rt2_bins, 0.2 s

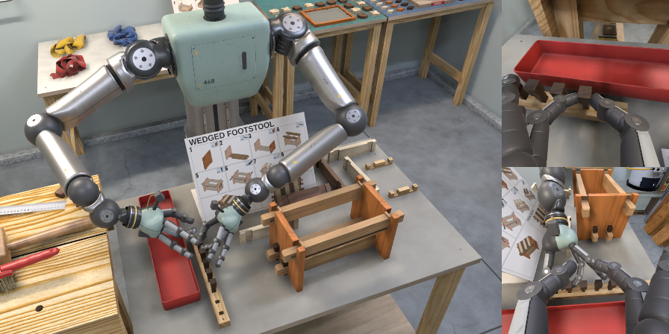R 479 -229 1045, 8 89 -46, 99 -4 10, 22, tips 0 -21 145, 23 101 131, 0 19 146, -23 102 129. L 442 -196 914, 16 -84 -52, -99 -13 -10, 10, tips 0 14 144, 23 -89 140, 0 -14 146, -23 -90 139. Base. Camera 1364 -324 1995, -72 23 -65, 33 94 -3

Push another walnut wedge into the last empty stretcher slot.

0 128 128 128 128 128 128 210 128 128 128 128 128 128 128 128 128 128 128 128 128 128 128 128 128 128 255 128 128 128 128 131 130 128 128 128 128 130 129 128 128 128
